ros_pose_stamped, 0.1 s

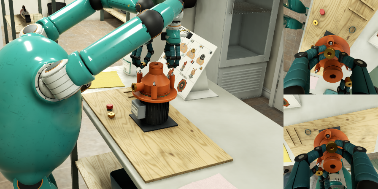R 523 -50 270, 0 -1 -100, -13 -99 1, 18, tips 0 -17 144, 12 18 146, -12 17 145. L 427 11 258, 0 0 -100, 92 40 0, 18, tips 0 17 143, 12 -19 145, -12 -18 145. Base. Camera -228 -1359 813, 39 82 -42, 91 -42 4
right_pose: {position: {x: 0.5234, y: -0.0504, z: 0.2696}, orientation: {x: 0.998, y: -0.065, z: -0.002, w: 0.006}}
right_gripper: {position: 0.0178}
right_thumb: {thumb_x: 0.0000, thumb_y: -0.0174, thumb_z: 0.1436}
right_index: {index_x: 0.0115, index_y: 0.0181, index_z: 0.1458}
right_middle: {middle_x: -0.0115, middle_y: 0.0169, middle_z: 0.1453}
left_pose: {position: {x: 0.4267, y: 0.0115, z: 0.2585}, orientation: {x: -0.550, y: -0.835, z: -0.002, w: 0.001}}
left_gripper: {position: 0.0178}
left_thumb: {thumb_x: 0.0000, thumb_y: 0.0167, thumb_z: 0.1434}
left_index: {index_x: 0.0115, index_y: -0.0186, index_z: 0.1454}
left_middle: {middle_x: -0.0115, middle_y: -0.0178, middle_z: 0.1450}
base: {forward: 0.0000, left: 0.0000, turn_left: 0.000}

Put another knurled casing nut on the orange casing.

right_pose: {position: {x: 0.5247, y: -0.0393, z: 0.2566}, orientation: {x: 0.998, y: -0.069, z: 0.000, w: 0.003}}
right_gripper: {position: 0.0032}
right_thumb: {thumb_x: 0.0000, thumb_y: 0.0100, thumb_z: 0.1288}
right_index: {index_x: 0.0115, index_y: -0.0060, index_z: 0.1353}
right_middle: {middle_x: -0.0115, middle_y: -0.0060, middle_z: 0.1353}
left_pose: {position: {x: 0.4270, y: 0.0108, z: 0.2590}, orientation: {x: -0.551, y: -0.835, z: -0.002, w: 0.000}}
left_gripper: {position: 0.0033}
left_thumb: {thumb_x: 0.0000, thumb_y: -0.0100, thumb_z: 0.1287}
left_index: {index_x: 0.0115, index_y: 0.0044, index_z: 0.1356}
left_middle: {middle_x: -0.0115, middle_y: 0.0050, middle_z: 0.1354}
base: {forward: 0.0001, left: 0.0000, turn_left: 0.000}
